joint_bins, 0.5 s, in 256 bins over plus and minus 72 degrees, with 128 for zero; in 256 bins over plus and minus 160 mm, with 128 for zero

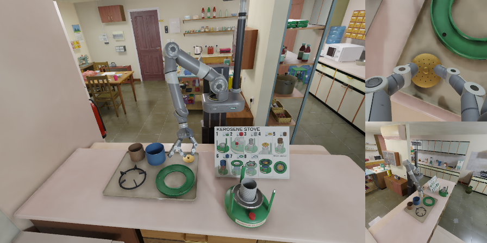R joints 91 48 34 140 137 10 -134, 370 -231 976, 48 13 -86, 25 -97 -1, 28, tips 0 -27 176, 30 125 157, 0 25 178, -30 125 157. Torso joints 955. Base. Camera 1284 -190 1761, -86 -6 -51, -3 100 -7

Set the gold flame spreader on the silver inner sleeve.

124 131 123 126 127 132 126 46 128 128 128 128 128 128 128 128 128 128 128 128 128 128 128 128
